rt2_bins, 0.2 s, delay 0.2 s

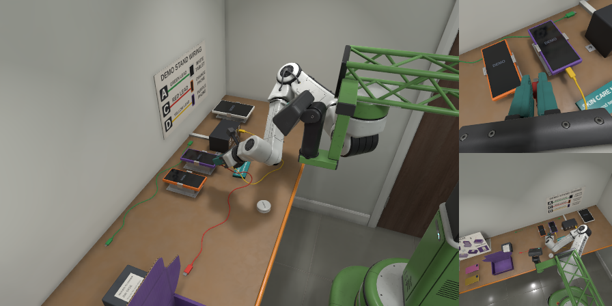R 791 -20 958, 75 -24 -61, -30 -95 0, 12. Base. Camera 408 880 1740, 28 -74 -61, -94 -34 -1

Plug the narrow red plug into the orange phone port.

0 132 142 103 127 128 147 255 128 128 128
